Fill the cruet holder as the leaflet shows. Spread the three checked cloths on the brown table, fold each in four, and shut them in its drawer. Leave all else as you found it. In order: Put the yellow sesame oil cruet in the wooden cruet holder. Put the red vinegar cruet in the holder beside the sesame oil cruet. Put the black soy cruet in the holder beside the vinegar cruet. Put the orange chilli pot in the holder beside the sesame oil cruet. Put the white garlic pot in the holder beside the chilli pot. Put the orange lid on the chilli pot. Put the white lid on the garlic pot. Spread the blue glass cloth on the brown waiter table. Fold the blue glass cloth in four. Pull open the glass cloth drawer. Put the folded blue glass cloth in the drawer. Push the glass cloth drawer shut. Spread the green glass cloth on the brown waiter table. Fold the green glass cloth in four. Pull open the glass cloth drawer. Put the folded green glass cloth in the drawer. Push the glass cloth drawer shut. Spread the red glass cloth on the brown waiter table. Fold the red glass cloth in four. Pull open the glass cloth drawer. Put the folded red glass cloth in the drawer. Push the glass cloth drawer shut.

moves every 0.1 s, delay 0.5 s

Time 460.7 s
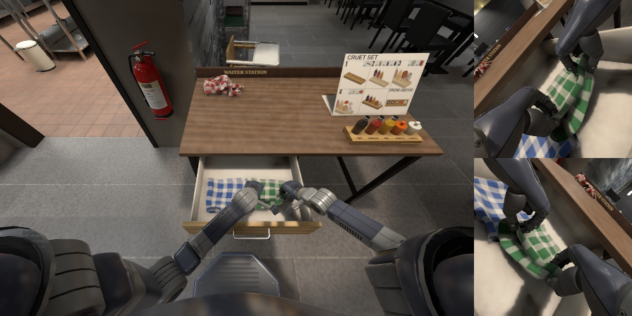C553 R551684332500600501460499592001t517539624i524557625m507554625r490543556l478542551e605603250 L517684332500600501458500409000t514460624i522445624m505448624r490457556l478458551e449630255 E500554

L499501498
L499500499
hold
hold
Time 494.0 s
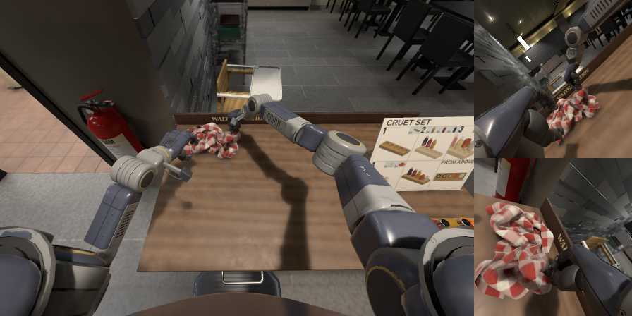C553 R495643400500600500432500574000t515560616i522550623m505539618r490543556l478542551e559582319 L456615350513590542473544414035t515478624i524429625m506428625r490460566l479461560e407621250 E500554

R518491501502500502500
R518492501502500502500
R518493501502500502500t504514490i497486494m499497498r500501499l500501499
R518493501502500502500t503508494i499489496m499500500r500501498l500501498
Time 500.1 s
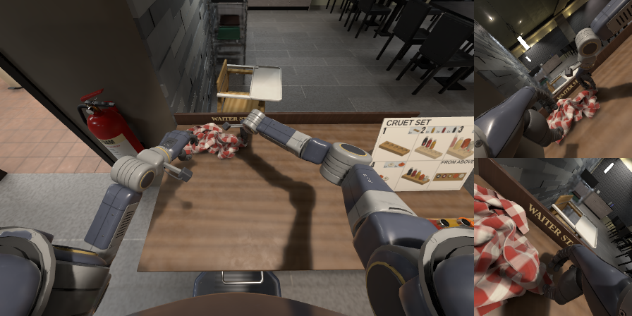C553 R505653397500600500491500600034t515522624i523571626m506572625r490540566l478539559e564588315 L456615350513590542473544414035t515478624i524429625m506428625r490460566l479461560e407621249 E500554

hold
Rt499500500
R501499499
hold
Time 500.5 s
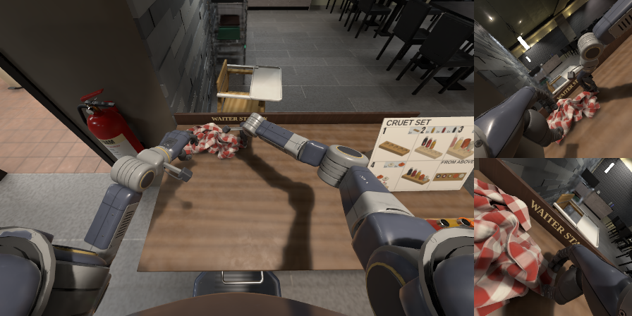C553 R505656397500600501490499600034t515522624i523571626m506572625r490540566l478539559e563590314 L456615350513590542473544414035t515478624i524429625m506428625r490460566l479461560e407621249 E500554

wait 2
R501500499
R501501499
R501502499
R500502499
R500502499
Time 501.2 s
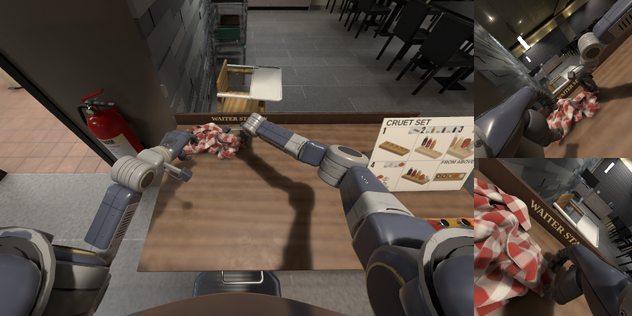C553 R506656397500600501490499600034t515522624i523571626m506571625r490540566l478539559e563590314 L456615350513590542473544414035t515478624i524429625m506428625r490460566l479461560e407621249 E500554

R500502499t501500500
hold
Ri501500499
hold
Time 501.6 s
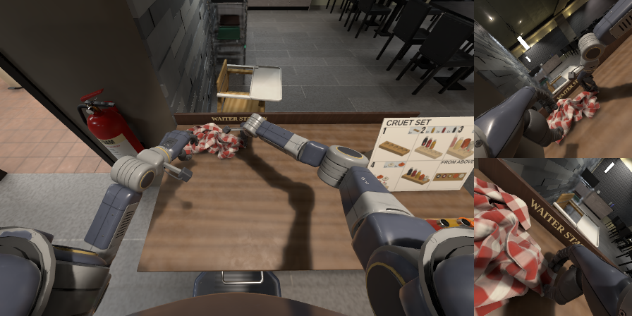C553 R506657397500600501490499600034t514522624i523571626m506571625r490540566l478539559e563590314 L456615350513590542473544414035t515478624i524429625m506428625r490460566l479461560e407621249 E500554

R500502498
Rt501501500i500501500m500499500
Rt501505500i500497501m500495500
hold
R500503499i500495500m500495500
Rt500504500i499494500m500495500
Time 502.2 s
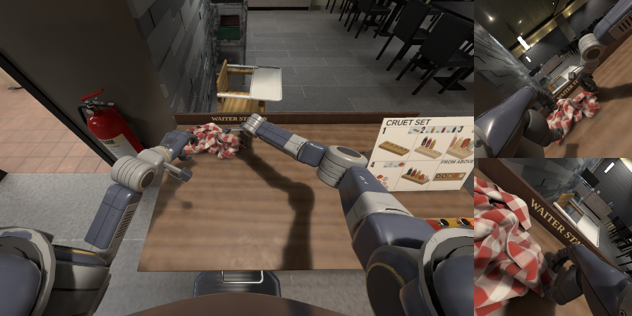C553 R506657397500600501490499600034t514522624i524571625m506572625r490540566l478539559e563590315 L456615350513590542473544414035t515478624i524429625m506428625r490460566l479461560e407621250 E500554

R501502498t500504500i499494500m500495500
Rt500504500i500494500m500494500
R501503499t500505500i500494500m500494500
Rt500505500i500494500m500494499
Rt500505500i500494500m500493499
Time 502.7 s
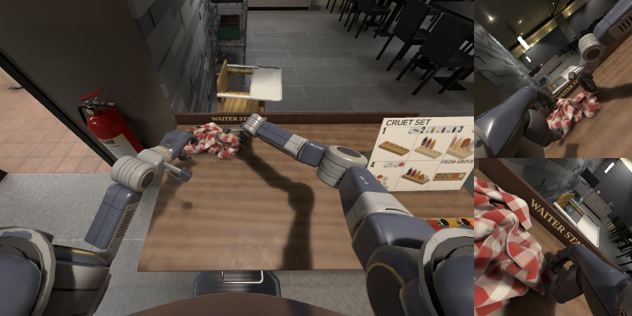C553 R506657397500600501490499600027t515525624i524568626m506567625r490540566l478539559e563590315 L456615350513590542473544414035t515478624i524429625m506428625r490460566l479461560e407621250 E500554

Rt500505500i500493500m500493499
Rt500505500i500493500m500494500
Rt500505500i500493499m500495500
Rt500506500i500493498m500494500
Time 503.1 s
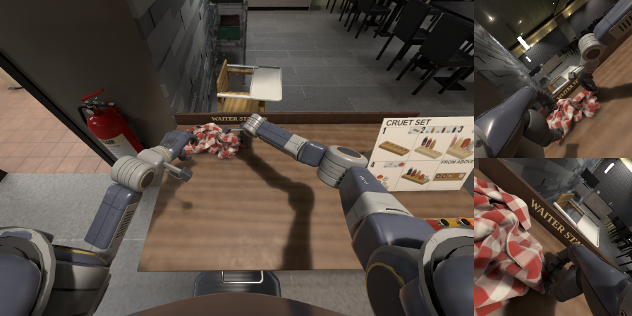C553 R506657397500600501490499600019t515528624i524562626m506562626r490540566l478539559e563590314 L456615350513590542473544414035t515478624i524429625m506428625r490460566l479461560e407621250 E500554

Rt500506499m500494499
Rt501509497i498495498m500495497
R500503497t502522492i496490496m499489494r500500497l501500498
Rt503532485i494485493m498484490
